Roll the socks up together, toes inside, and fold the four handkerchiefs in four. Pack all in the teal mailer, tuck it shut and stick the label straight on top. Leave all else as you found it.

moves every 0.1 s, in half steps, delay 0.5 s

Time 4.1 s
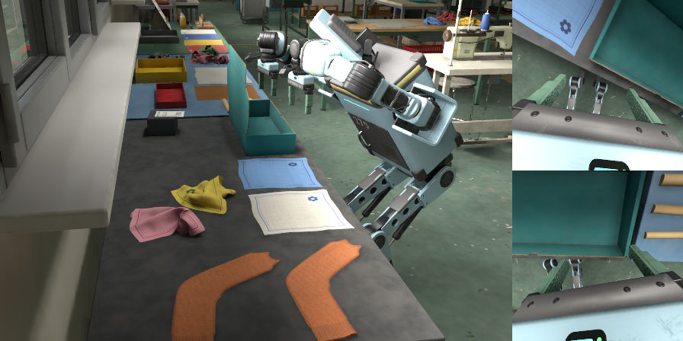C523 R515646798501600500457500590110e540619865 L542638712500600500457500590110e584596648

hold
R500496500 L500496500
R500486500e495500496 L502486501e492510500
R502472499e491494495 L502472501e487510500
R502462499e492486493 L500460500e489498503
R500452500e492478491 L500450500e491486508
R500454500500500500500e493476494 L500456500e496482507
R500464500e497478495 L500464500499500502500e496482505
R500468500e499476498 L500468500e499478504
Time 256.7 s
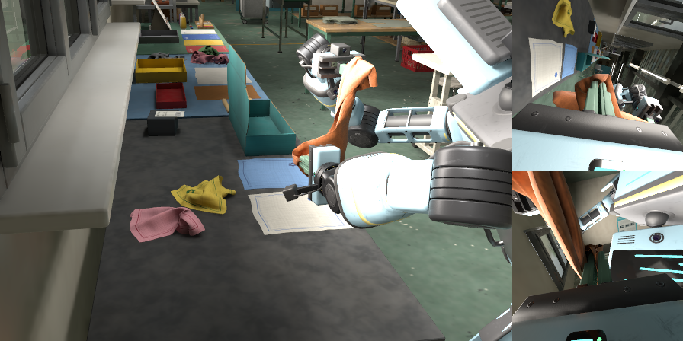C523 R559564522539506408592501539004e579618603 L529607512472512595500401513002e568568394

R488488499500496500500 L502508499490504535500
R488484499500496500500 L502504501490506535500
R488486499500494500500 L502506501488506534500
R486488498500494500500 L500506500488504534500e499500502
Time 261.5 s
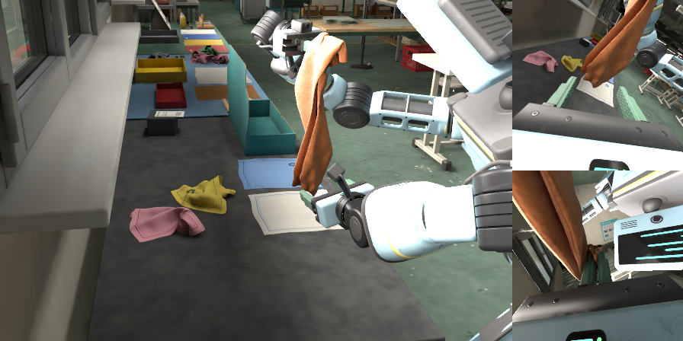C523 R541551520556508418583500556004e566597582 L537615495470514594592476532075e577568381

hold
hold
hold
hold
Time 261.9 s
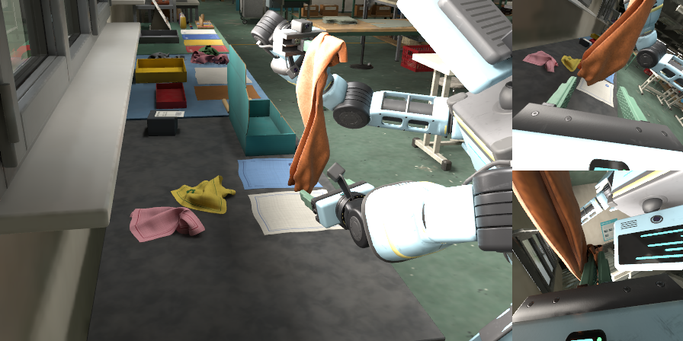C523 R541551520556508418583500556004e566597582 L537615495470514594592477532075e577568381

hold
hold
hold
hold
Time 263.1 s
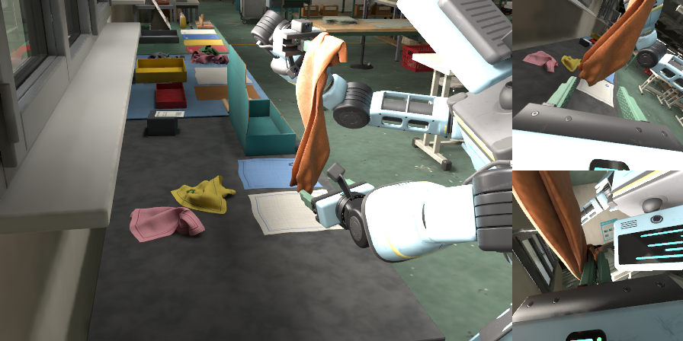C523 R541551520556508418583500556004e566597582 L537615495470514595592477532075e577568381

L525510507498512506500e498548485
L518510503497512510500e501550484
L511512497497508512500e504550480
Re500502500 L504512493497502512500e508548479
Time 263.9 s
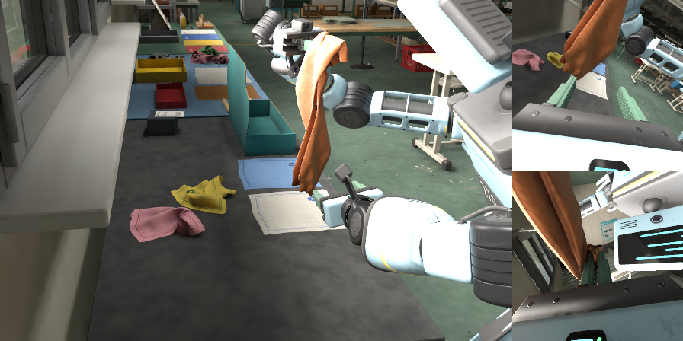C523 R541551520556508418583500556004e566597582 L545619497484515598597484519075e577584375

L482508482497492510500e515528486
L483500487497494510500
L486502490496494505500
hold
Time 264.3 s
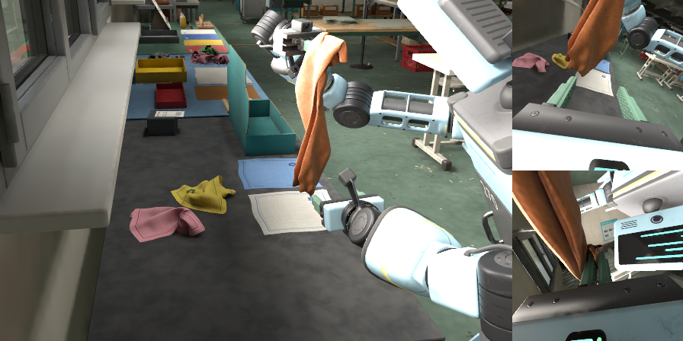C523 R542551520556508418583500556004e566596582 L542620494479517596597494522075e580593371

hold
L500500500
hold
hold
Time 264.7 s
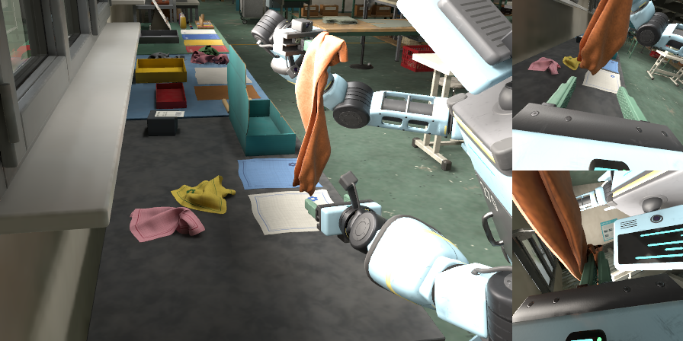C523 R541551520556508418583500556004e566597582 L539621491473518595596500528075e582597369

hold
hold
hold
hold
hold
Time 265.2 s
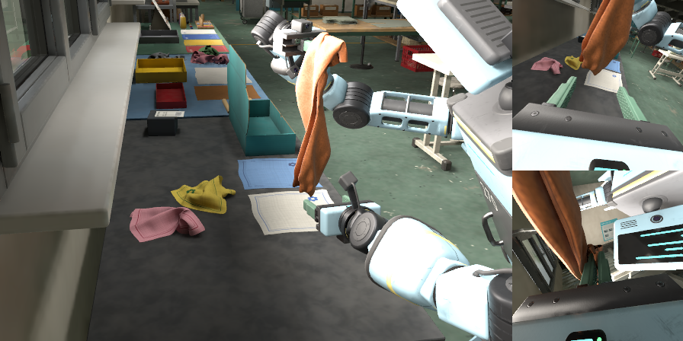C523 R541551520556508418583500556004e566597582 L539621491473518594596500528075e582597369

hold
R501502498507498504500
R501502496514498510500
R502502492516498511500
R502504494516498511500
R501504496515496513500
R501502496515496513500
R502502494516498511500
R502502494516498511500
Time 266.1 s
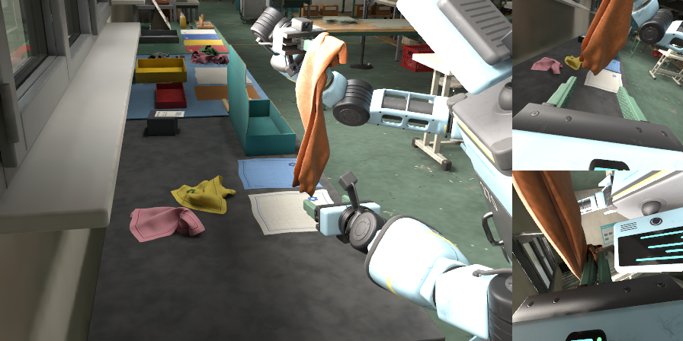C523 R542551519556516419582500557004e566592581 L539621491473518595596500528075e582597369

R499504496516498511500
R499504496517498513500
R501502496515498513500e506466493
R502502494516496511500e513456500
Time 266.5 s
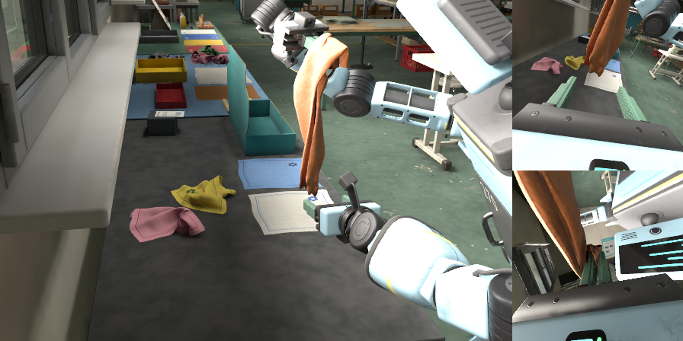C523 R542552518556528422581500559004e566587579 L539621491473518595596500528075e582597369

R501502496516496511500e516452503
R501502496515498513500e515446504
R499504498515498513500e518450501
R498502499516498511500e518452495
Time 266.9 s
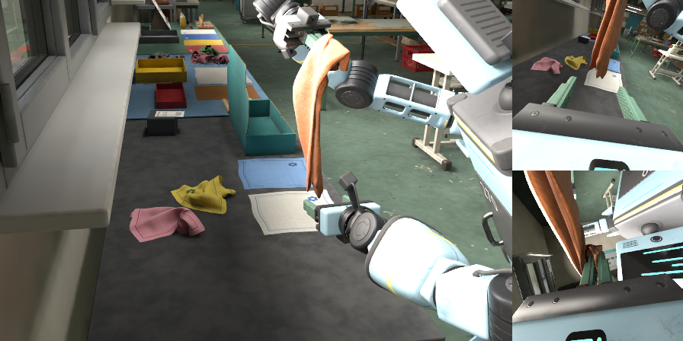C523 R542553517554544428580501560004e567579576 L539621491473518595596500528075e582598369

R498500499510500507500
R501500498503500503500
R500502500
hold
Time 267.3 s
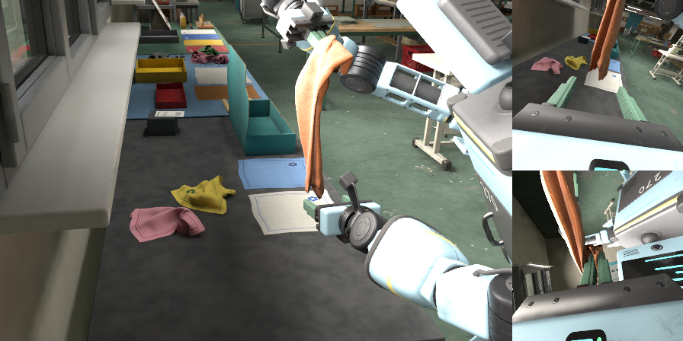C523 R542553516552554434579500562004e569570577 L539621491472518595596500528075e582597369

hold
hold
hold
hold
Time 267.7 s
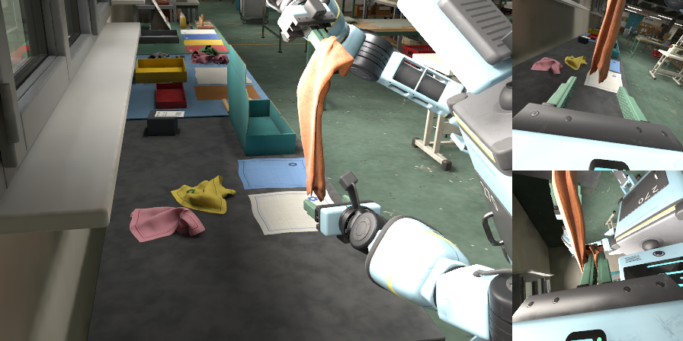C523 R542554516549562438578500562004e571564576 L539621491473518595596500528075e582597369

hold
hold
hold
hold
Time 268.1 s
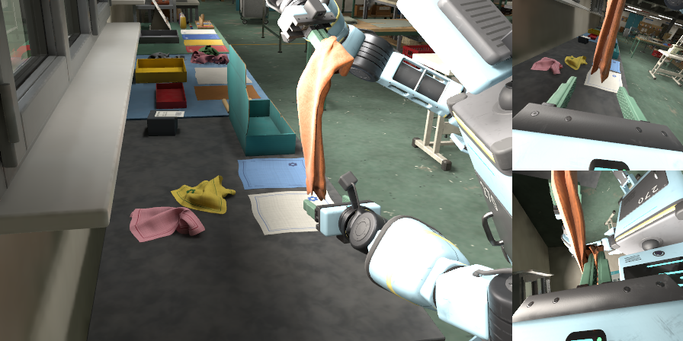C523 R542553516549562438578500562004e571564576 L539621491473518595596500528075e582597369

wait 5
L498496506496500499500
L497490512492500498500
L496488513490500497500
L496488513488500497500
L496488513488500497500
L496488513488500497500
L496490513488500497500
L495490511490500499500
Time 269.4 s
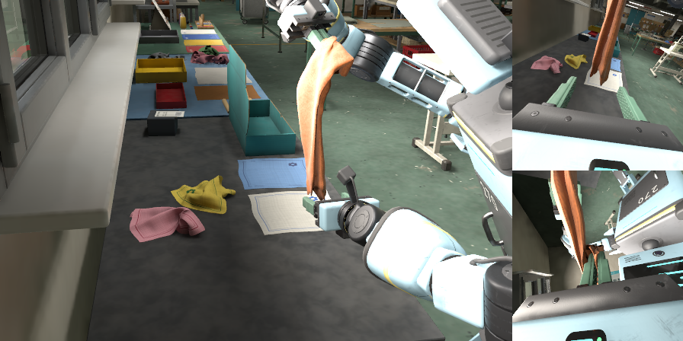C523 R542553516549562438578500562004e571564576 L538620493473522594596500528075e580592371

L496494505494500498500
hold
L500500500498500499500
hold
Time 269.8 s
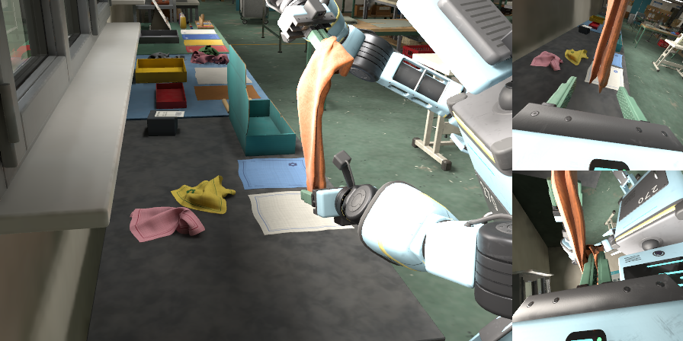C523 R542553516549562438578500562004e571564576 L537617496474531591596500528075e577581376

hold
hold
hold
hold
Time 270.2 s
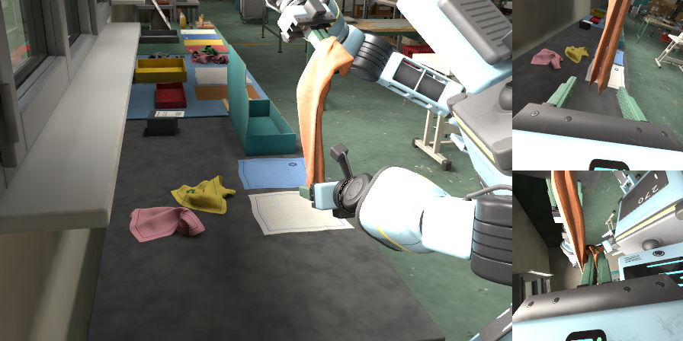C523 R542553516549562438578500562004e571564576 L537617497474534590596500528075e577576378

L497502510
L494504521
L493508525
L493508523
L493508523
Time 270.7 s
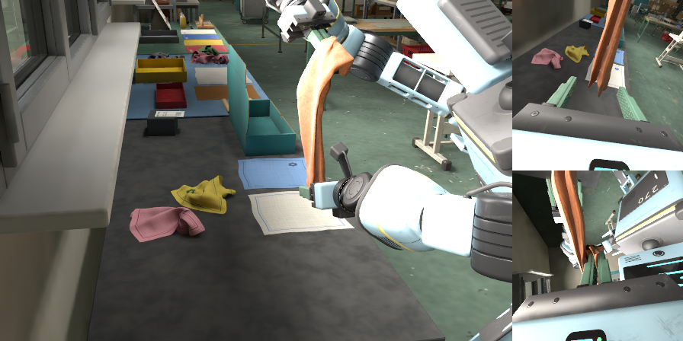C523 R542553516549562438578500562004e571564576 L537617497474534590596500528075e577575378

L493508523
L493508525
L493508525
L493508523
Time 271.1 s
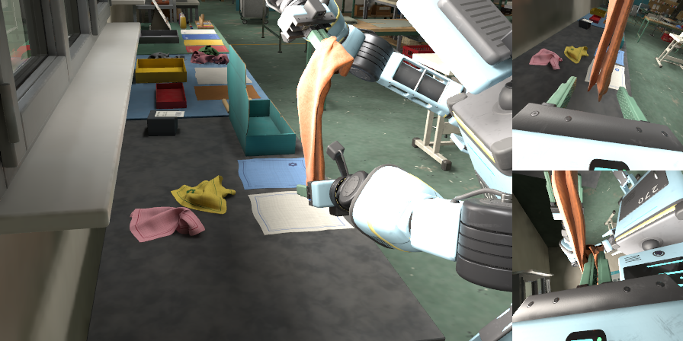C523 R542554516549562438578500562004e571564576 L536618501474534590596500528075e574579380

L494506521
L496504513
hold
hold
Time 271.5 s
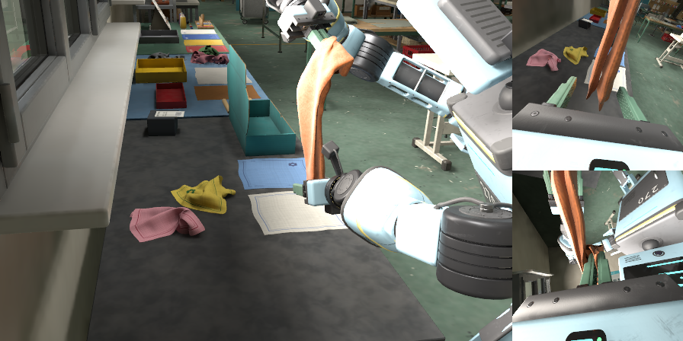C523 R542553516549562438578500562004e571564576 L534619506474534590596500528075e570583384

L501500498502498501488
hold
L500500500500500500500
hold
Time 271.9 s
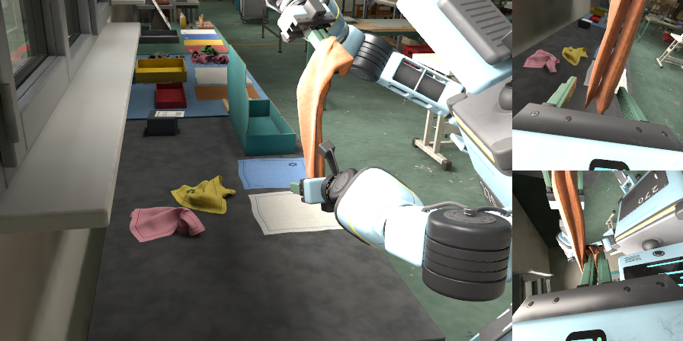C523 R542553516549562438578500562004e571564576 L533621510474534590596500528075e567587388

hold
hold
L500500500500500500487
hold
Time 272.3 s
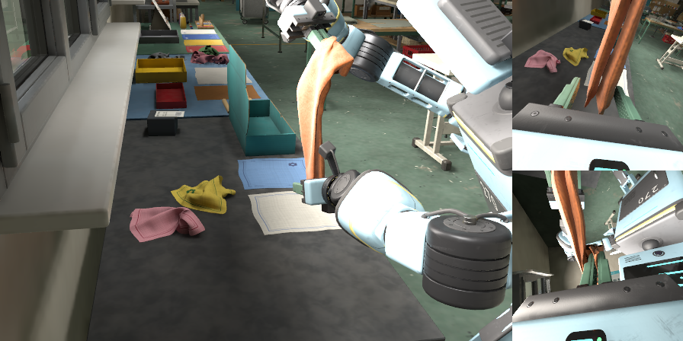C523 R542553516549562438578500562004e571564576 L533621510473534590596500529063e567588387

hold
hold
L500500500500500500488
hold
hold
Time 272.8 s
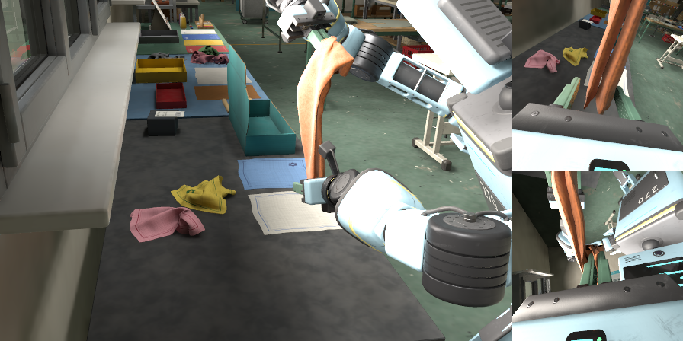C523 R542553516549562438578500562004e571564576 L533621510473534590596500528050e567588387

hold
L500500500500500500487
hold
hold
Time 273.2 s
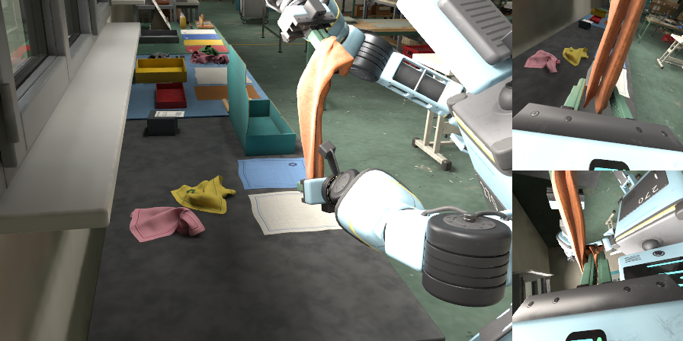C523 R542553516549562438578500562004e571564576 L533621510473534590596500528038e567588387

hold
L500500500500500500488
hold
hold
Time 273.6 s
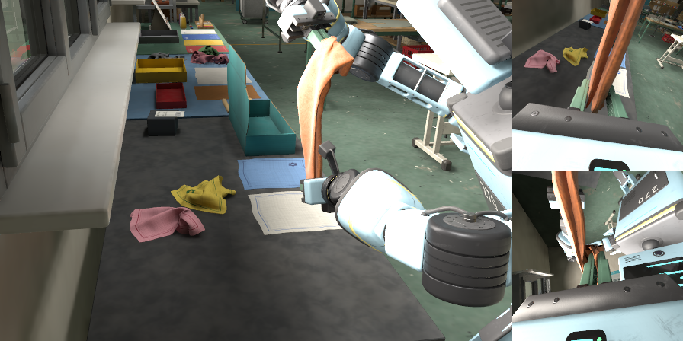C523 R542553516549562438578500562004e571564576 L533621510473534590596500528025e567588387

hold
hold
hold
hold
